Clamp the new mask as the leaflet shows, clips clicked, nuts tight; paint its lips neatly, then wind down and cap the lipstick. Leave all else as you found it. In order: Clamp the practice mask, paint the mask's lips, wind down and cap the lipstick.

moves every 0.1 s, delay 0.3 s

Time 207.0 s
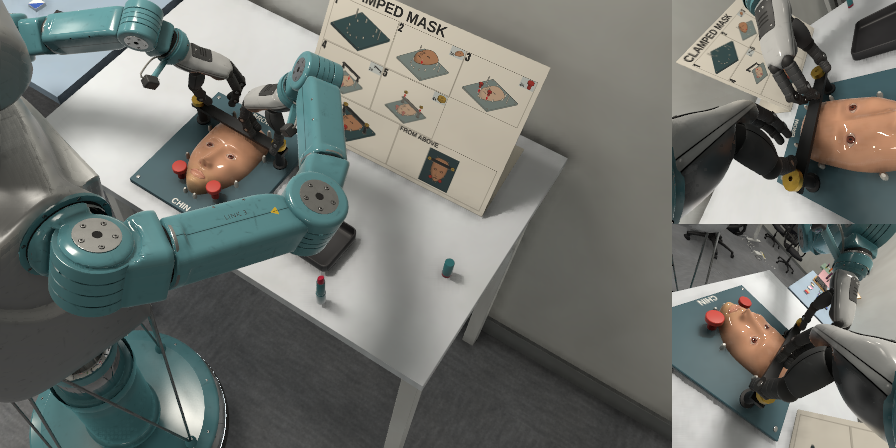C558 R473773465500600498417501555039t538519623i524573625m506573625e493719386 L446772485500600500402501480026t515468622i524427625m506427625e354743496

R510499494t473504499 L488502509t496512501
R514499497t475499499 L488502505t494509501
R514499500t473495498 L493501501t494504500
Rt471492498 Lt496499500
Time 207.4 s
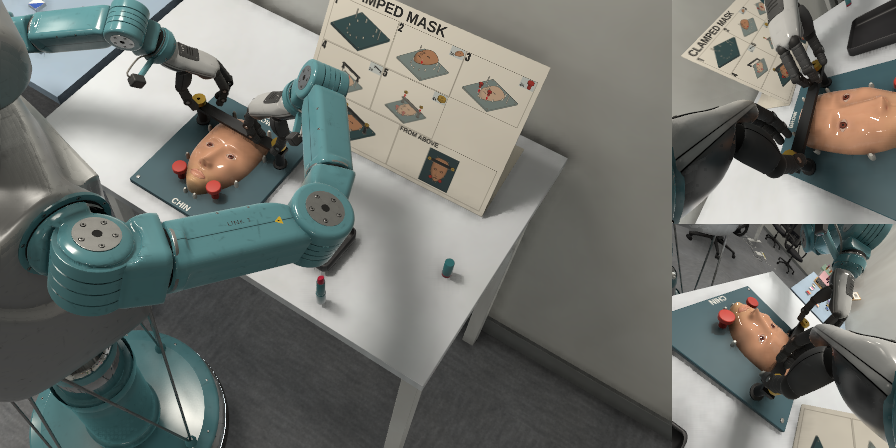C558 R474773461500600499416500555026t527532623i524573625m506573625e495720382 L441773488500600500402500479035t524477624i524427625m506427625e349743497

Rt478495497 Lt497497500
Rt503494501 L499500501
Rt514495503
Rt516497503
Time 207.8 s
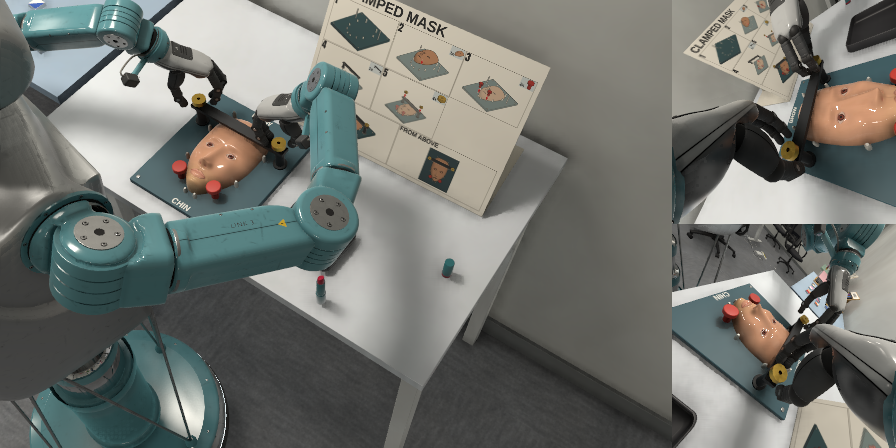C558 R478773461500600500416500554032t497526621i524573625m506573625e496720381 L439773488500600500402500479040t516481625i524427625m506427625e345742498

Rt511498502 L501501500
R501500499
hold
hold
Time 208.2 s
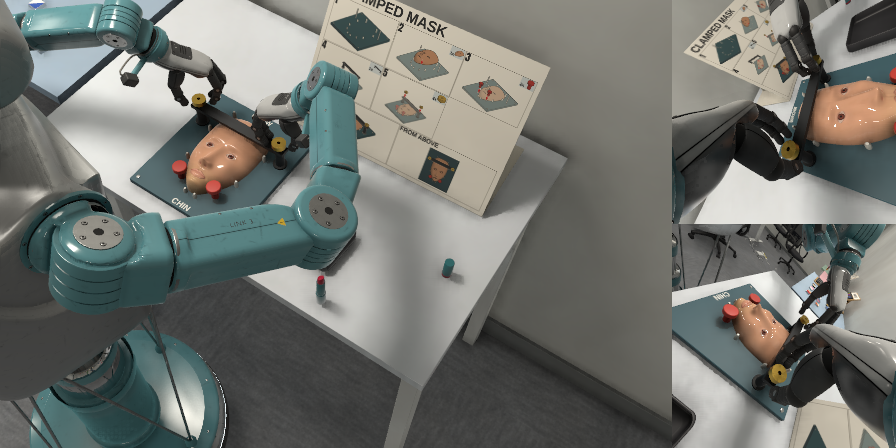C558 R478773461501600500416501554037t512521624i524573625m506573625e496720381 L438773488500600500402500479038t515480625i524427625m506427625e345742497

hold
R495500503 L506500501
R490500505 L510500503
R488500501 L509500508
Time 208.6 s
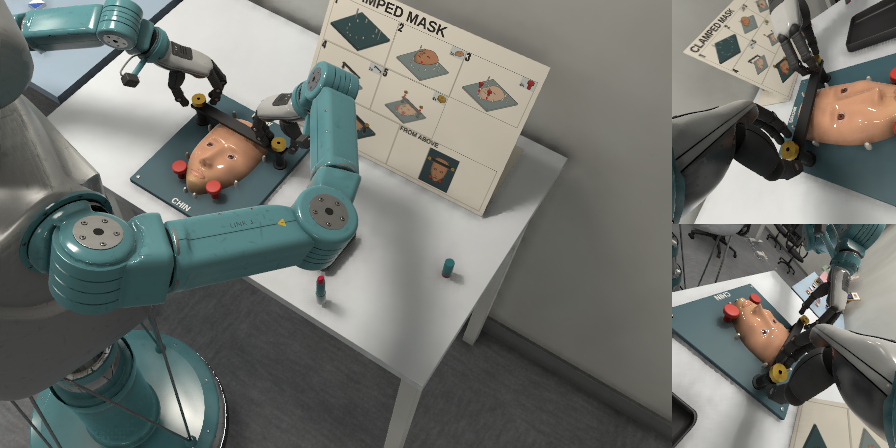C558 R478773461501600500416501554038t515520624i524573625m506573625e496720380 L438773488500600500402500479038t515480625i524427625m506427625e345742497

R487500496 L506500512
R485500498t501504500 L508500513t499495499
R484500504 L512500510t498493499
R487500510t501508499 L515500504t499491499
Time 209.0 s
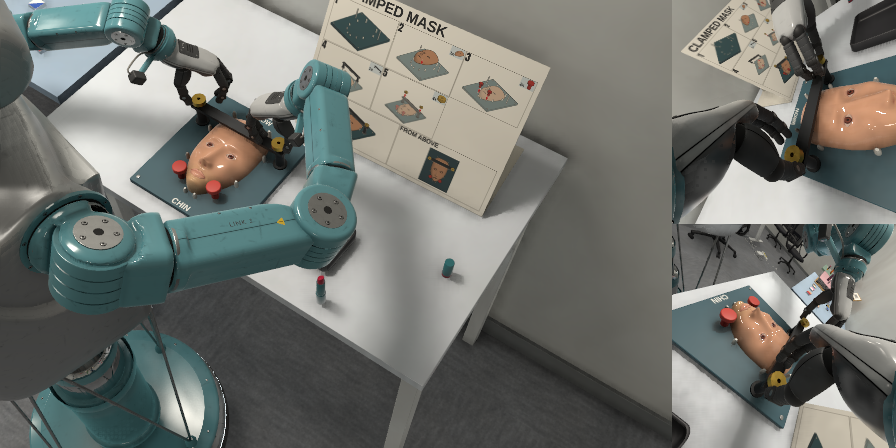C558 R474773461501600500416501554041t514516625i524573625m506573625e496720380 L442773491499600500402500479043t516485625i524427625m506427625e348742498

R492500514t499510499e494497514 L516500498t502489499
R499500516t496510498e494496516 L513500492t504490499
R506500517t493507499e494496515 L510500487t506492499
R513501511t491502499 L504501484t507496500
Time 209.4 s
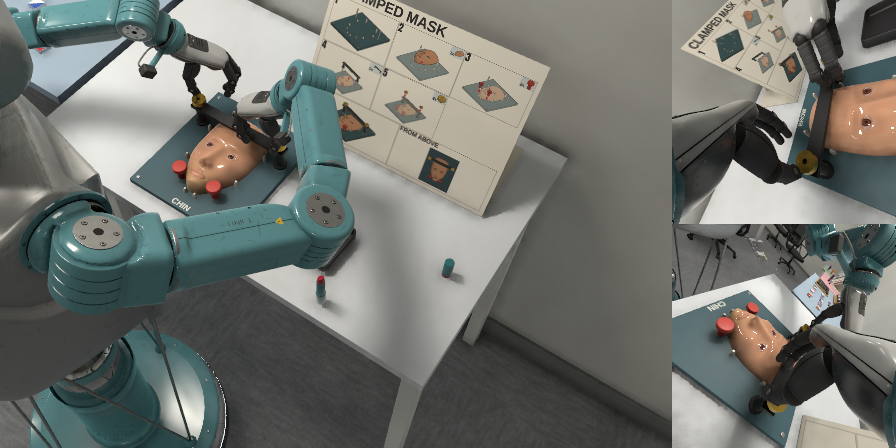C558 R468773463501600499416501554039t521519625i524573625m506573625e494720383 L447773493500600500402500479040t510482624i524427625m506427625e353742498

R517500505t493498500 L498501484t507501501
R517500498t494494501 L492501487t505504501
R515501492500500500500t497491502 L488501492t503506501
R510501487t499489502 L486501498t500507501
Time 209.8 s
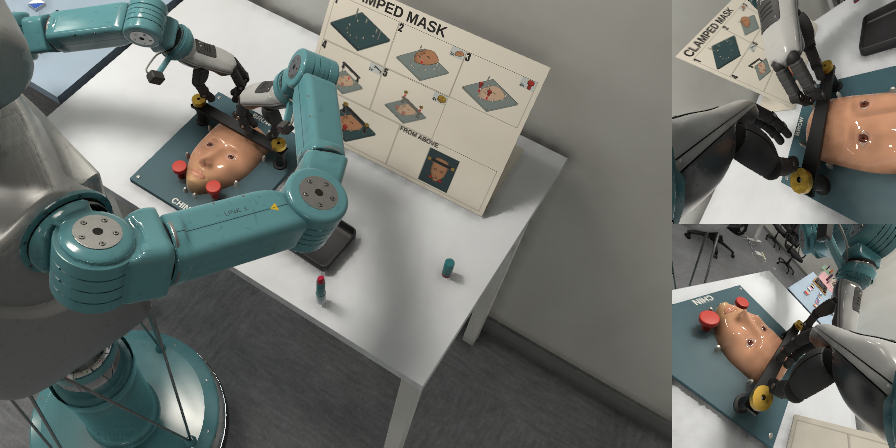C558 R471773468500600500416500554028t516530623i524573625m506573625e493719387 L449773489500600500402500479030t515472623i524427625m506427625e356743497

R504501484t502489502 L486500503t498507501
R496501484t505491501 L488500509t496508501
R490501487t507495501 L491500513t494508501
R486501494t507499500 L498500516t492506500
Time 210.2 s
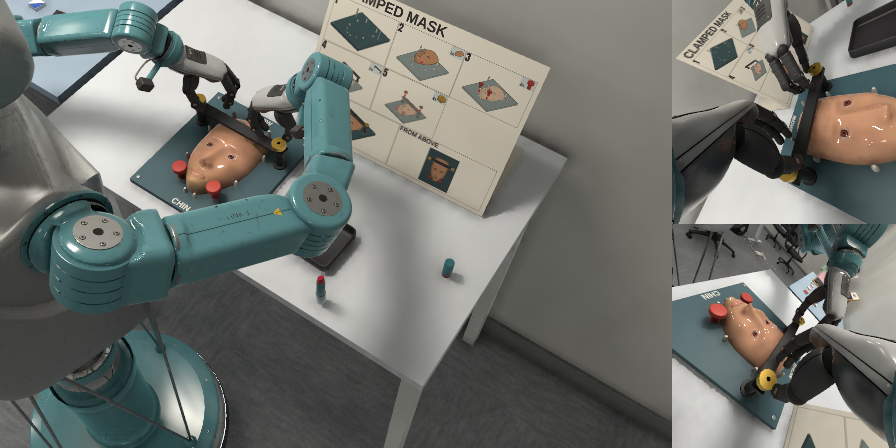C558 R476773465500600500416500554035t508523624i524573625m506573625e494719385 L444773486500600500402500479032t521474624i524427625m506427625e352744496

R485500502t506503500 L502500517t491502500
R487500508t504504500 L501500515t493497499
R491500513t501507500 L496499509t495494500
R497500516t499509500 L491499494t501495500
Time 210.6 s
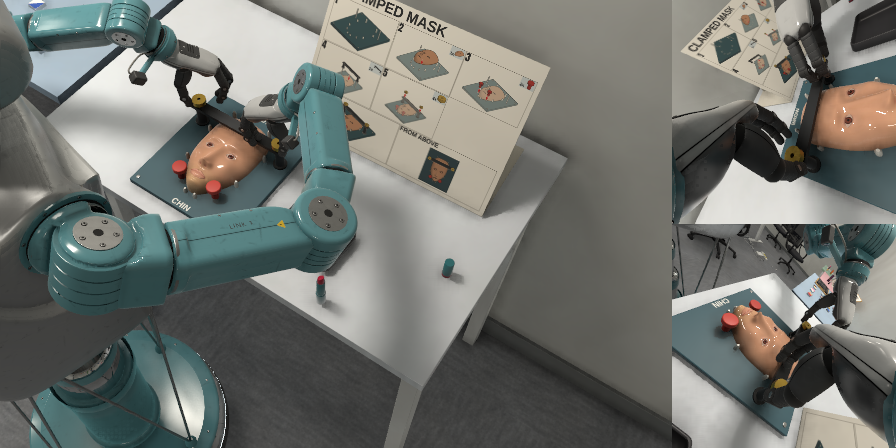C558 R471773461501600500416501554045t516513625i524573625m506573625e495720380 L442773491500600500402500479045t516487625i524427625m506427625e348742498

R504499516t495509499 L490499482
R512499514t493507499 L495500485t503498500
R517501509t491502500 L499500494
R518502501t490497500
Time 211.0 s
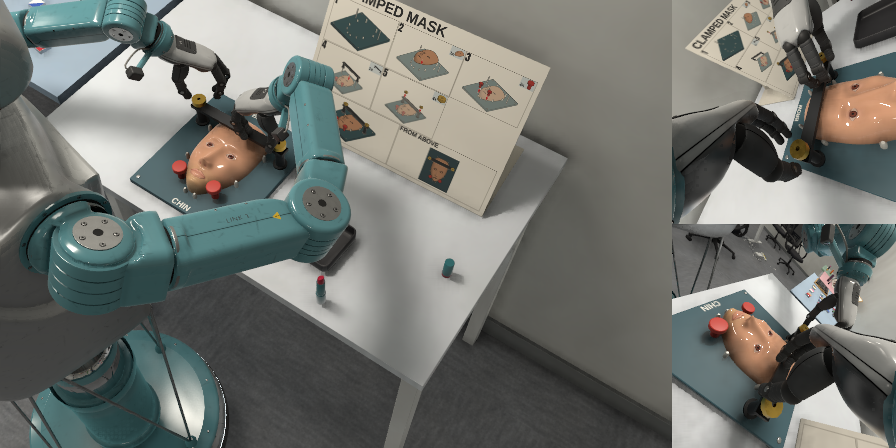C558 R468773465500600499416500554038t524519625i524573625m506573625e494721384 L439773491500600500402500479039t513481625i524427625m506427625e346741498

R517502493t491493501
R514501487t493489501
R507501483t498487502
R499502483t502488502e508499484
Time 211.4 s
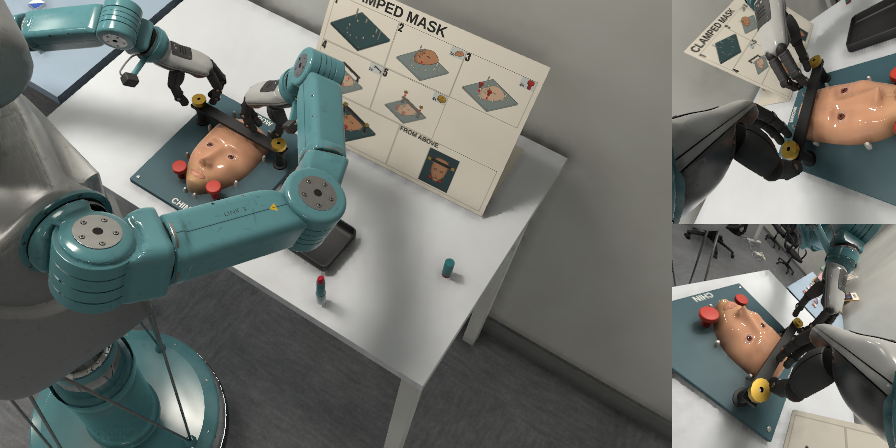C558 R474773468500600500416500554027t512531622i524573625m506573625e492720387 L438773488500600500402500479038t515480625i524427625m506427625e345742497

R492501486t506491502
R487500492t508496501
R485501498t509501501
R486500505t507505500
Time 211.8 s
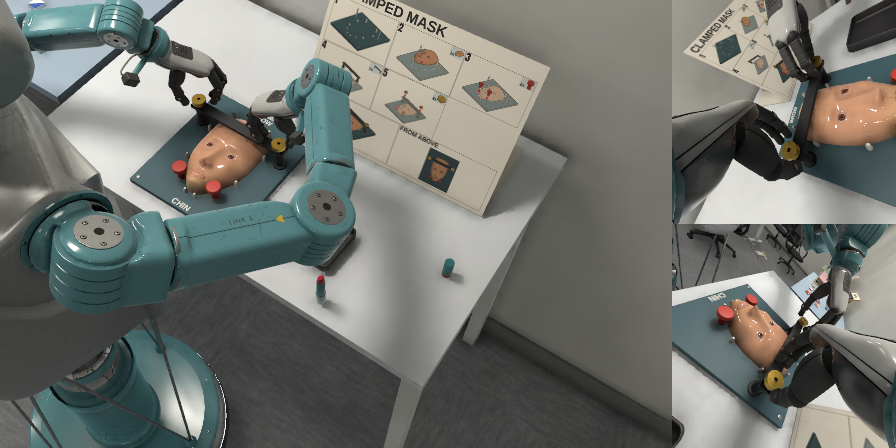C558 R475773462501600500416500554041t507517624i524573625m506573625e495720382 L439773488500600500402500479038t515480625i524427625m506427625e345742497

R489500511t504508500
R495500515t502510499
R500500517t498512499
R499499515t494510499
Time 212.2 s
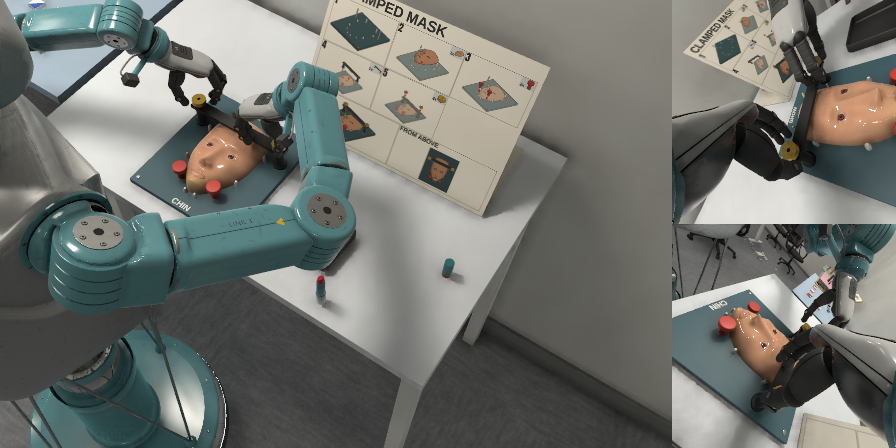C558 R469773462500600499416501554047t520511625i524573625m506573625e495720382 L439773488500600500402500479038t515480625i524427625m506427625e345742497

R499500512t492506499
R509500511t493502499
R520499510t497498500
R526500500t498496500
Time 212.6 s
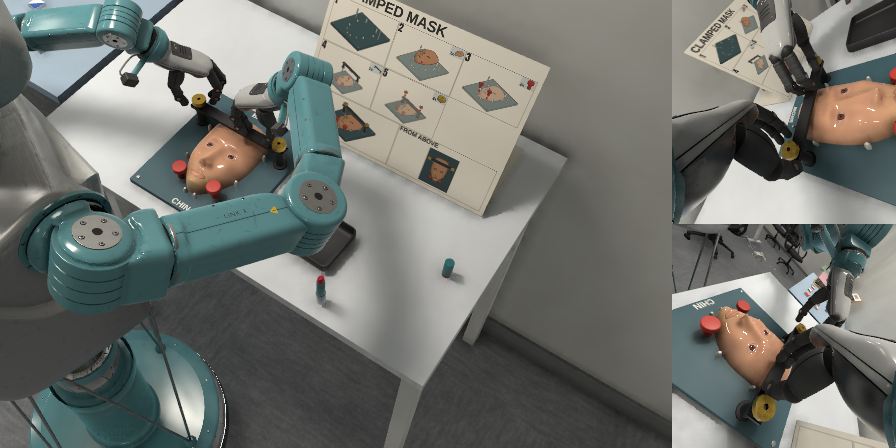C558 R468773468500600499416500554035t519523624i524573625m506573625e492720387 L438773488500600500402500479038t515480625i524427625m506427625e345742497

R524500488t500496501
R515499477
R505499473e515499472
R500500481
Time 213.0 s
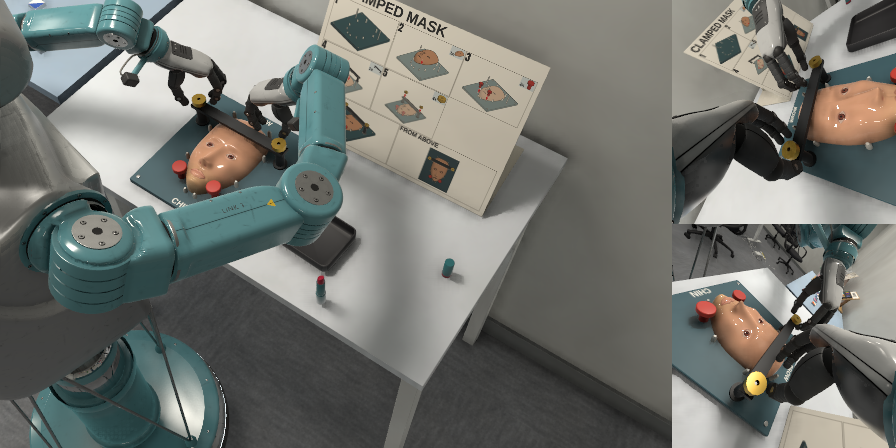C558 R476773469500600500416500554036t515522624i524573625m506573625e491719390 L438773488500600500402500479038t515480625i524427625m506427625e345742497

hold
hold
hold
hold
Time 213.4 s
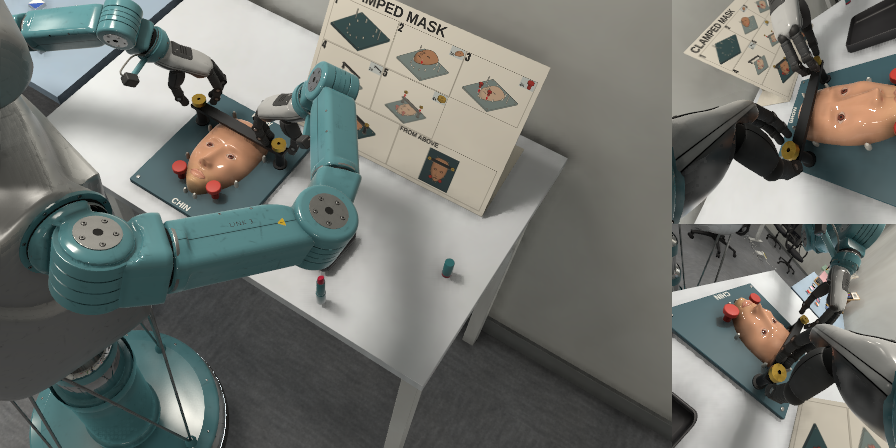C558 R478773461501600500416500554037t515520624i524573625m506573625e496719380 L438773488500600500402500479038t515480625i524427625m506427625e345742497

hold
R500500501
hold
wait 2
R495500503
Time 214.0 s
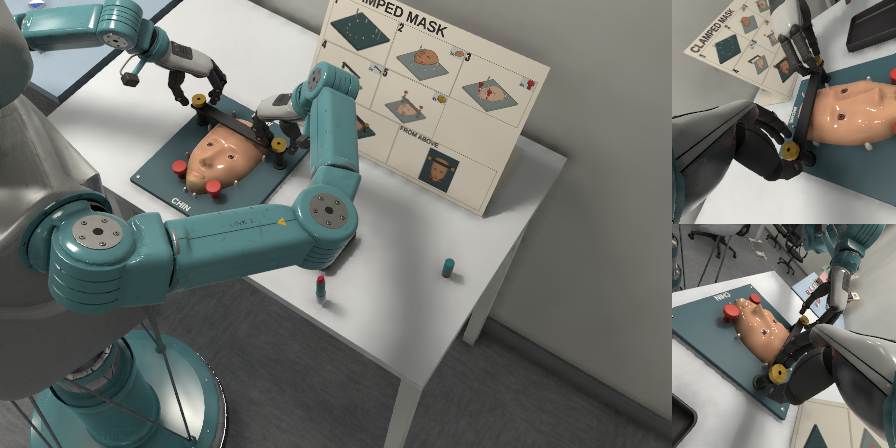C558 R478773461500600500416500554037t515520625i524573625m506573625e496719381 L438773488500600500402500479038t515480625i524427625m506427625e345742497

R490501505
R488501501
R488501496
R486501497
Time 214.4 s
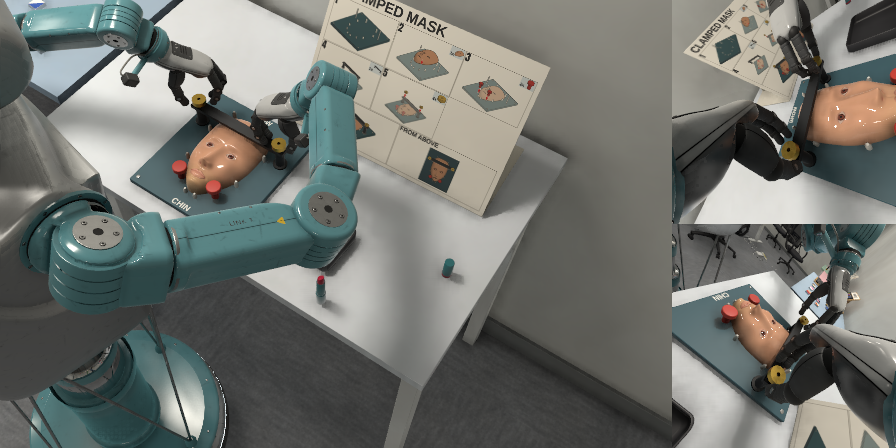C558 R477773462500600500416500554037t515520625i524573625m506573625e496719381 L439773488500600500402500479038t515480625i524427625m506427625e345742497

R484500501t502506499
R485500507t501508499
R489500512t500510499
R495499515t497511498
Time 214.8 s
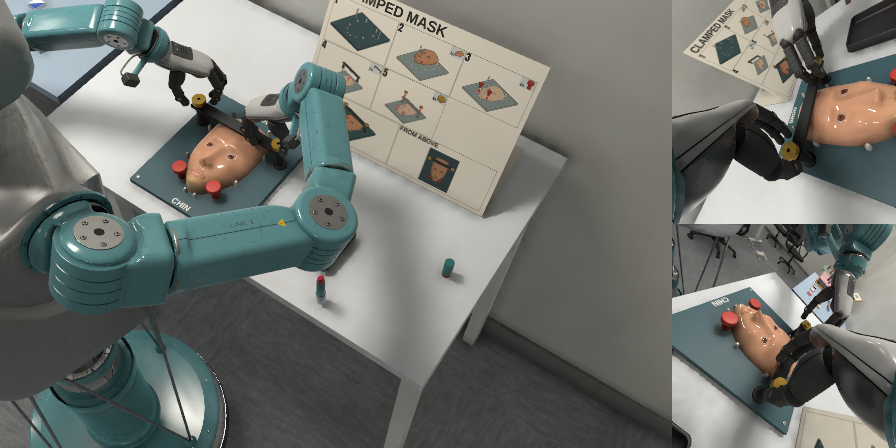C558 R471773461501600499416501554044t516514625i524573625m506573625e495720381 L439773488500600500402500479038t515480625i524427625m506427625e345742497

R499499516t494512498
R496499516t491514498 L500501501
R496499515t490512499
R507500512t494501500
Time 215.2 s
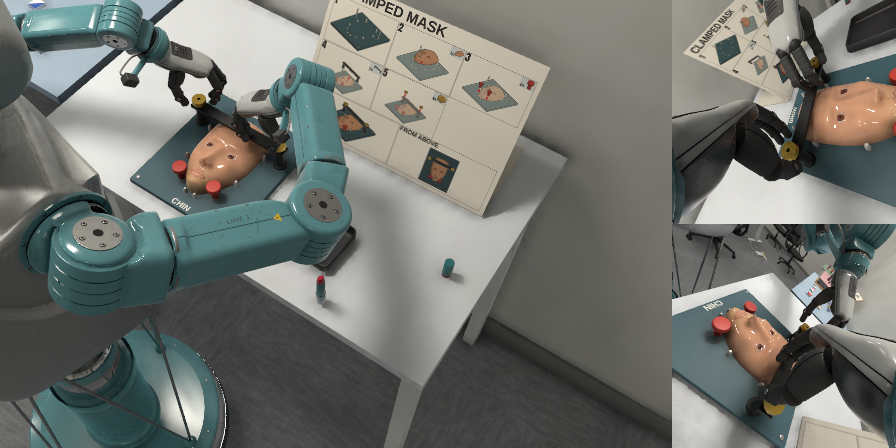C558 R469773464500600499416501555044t524514625i524573625m506573625e494720384 L439773488500600500402500479038t515480625i524427625m506427625e345742497

R520499510t499495501
R526500501t500493501
R525500489
R516499477
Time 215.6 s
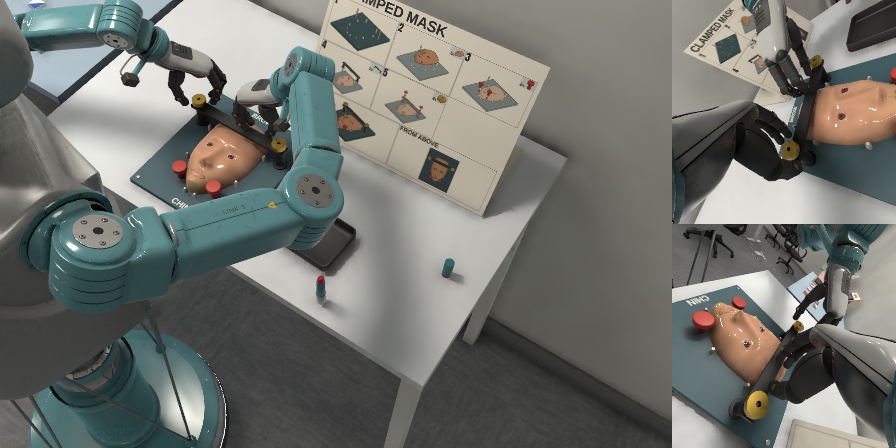C558 R471773470500600500416500554032t514526623i524573625m506573625e490720390 L438773488500600500402500479038t515480625i524427625m506427625e345742497

R505498473e515499472
R500499481
hold
hold
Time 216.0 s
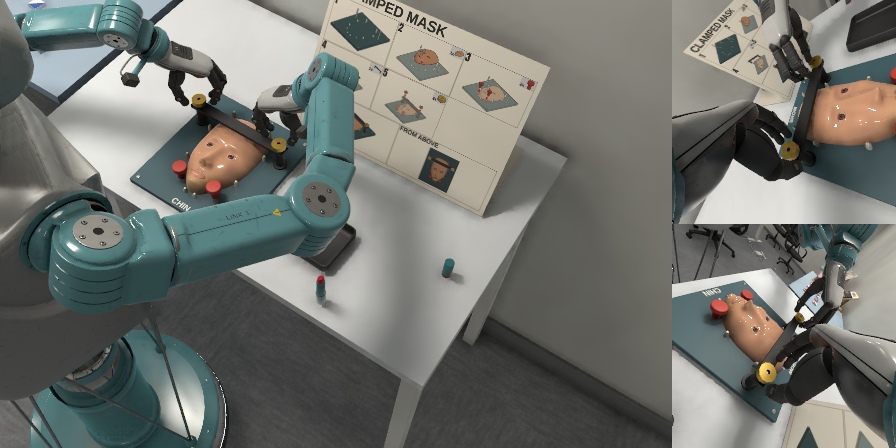C558 R478773464500600500416500554037t515521624i524573625m506573625e493720386 L439773488500600500402500479038t515480625i524427625m506427625e345742497

hold
R500501500500487500500 L500500499500485500500
R500501500500474500500 L500501500500472500500
R500501501500469500500 L500501500500478500500
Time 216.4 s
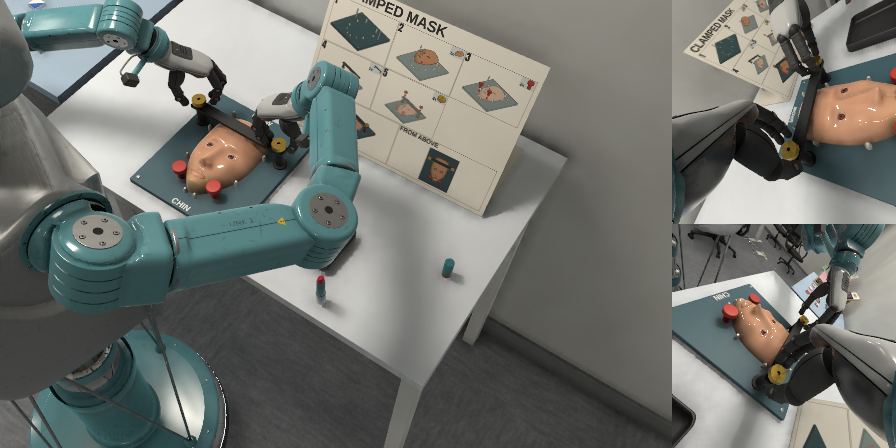C558 R478773461500600500416500554037t515521624i524573625m506573625e496719381 L438773488500600500402500479038t515480625i524427625m506427625e345742497

R500500501500471500500t500503500i499498500m500498500 L500500500500491500500t500497500i500503500m500502501
R500499500500481500500t500505500i499496500m500496500 Lt500495500i500505500m500504501
Rm500496500 L500500500t500495500m500504500
Rt500504500i500496500m500496500 Lt500495500i500505500m500506500
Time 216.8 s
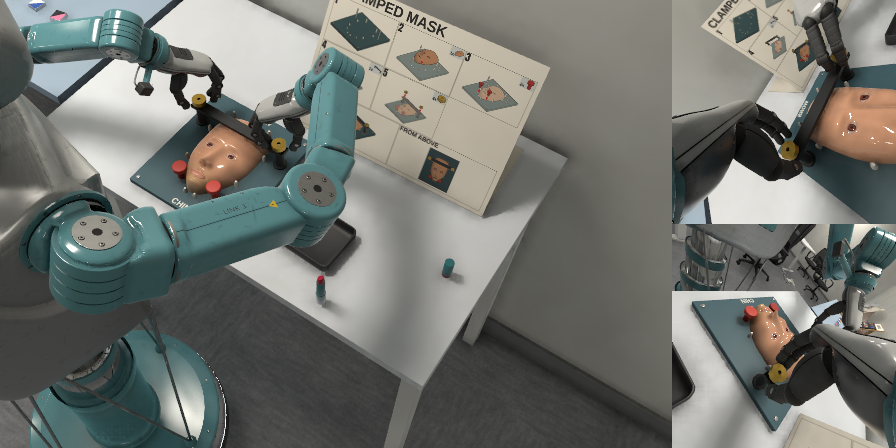C558 R478773461500600500401500517036t515521624i524572625m506573625e490718392 L438773488500600500412500453037t515479625i524427625m506427625e349746493

Rt500503500i500496500m500496500 Lt500495500i500505500m500506500
Rt500503500m500496500 Lt500495500i500505500
Rt500503500i500496500m500496500 Lt500501500i500505500m500506500
Rt500499500i500496500m500496500 Lt500501500i500503500m500501500
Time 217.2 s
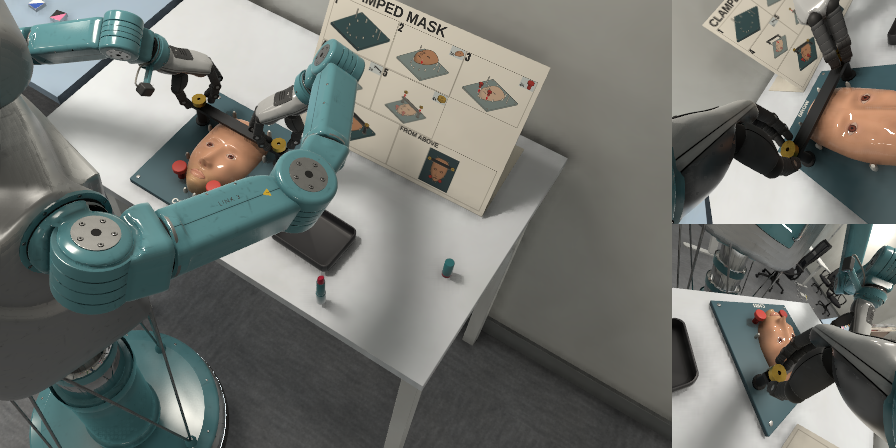C558 R478773461500600500401500511026t515526624i524567625m506568625e489717394 L438773488500600500412500453025t515474625i524434625m506434626e349746493

Rt500499500i500501500m501500500 Lt501486496i499505498m500506497
Rt501512497i499496499m500495498 Lt503472490i498511496m500511494
Rt503526492i498489497m499489495 Lt504463485i498515494m499516492
Rt504534486i498484494m499484492 Lt504466485i498516494
R499500500500503500500t503531487m499484493 L501499500500504500500t504466486
R499501500500520500500t503531487i498483494m499483493 L501500500500522500500
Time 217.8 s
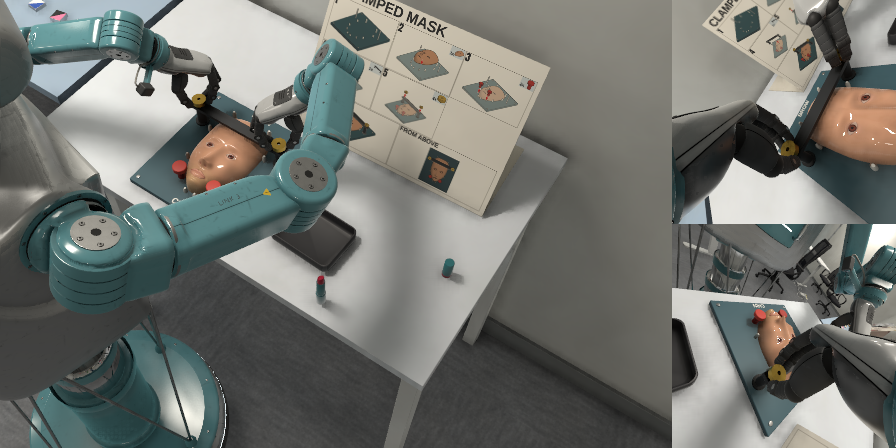C558 R478773461500600500401500511021t515529624i523565625m507565625e489717394 L438773488500600500412500453019t515471624i524437625m506437625e349746493

R500500500500538500500i498484495e521507462 L501500500500542500500
R500500500500548500500t504532486 L500500499500551500500
R501501501500549500500i497486495 L500500500500553500500
R500500501501548501500 L501500500499551500500
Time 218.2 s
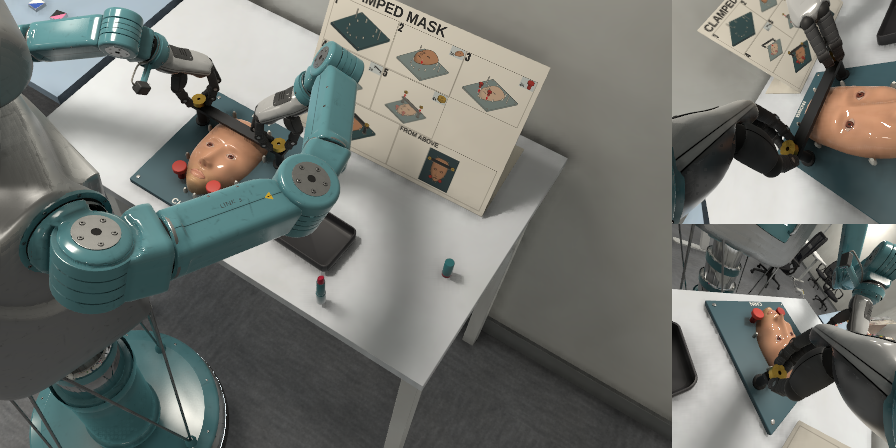C558 R478773461501600500405501530018t514530624i524563625m506564625e493719386 L438773488499600500404499473018t514470624i525437625m505438625e345742498

R500500501501547501500 L501500500499550500500
R501500501501546500500t511531487i496486495 L500500499499549500500
R502500501500545500500e499509489 L500500499500549500500
R502500501500547500500t515531487m500483492 L500500499500550500500
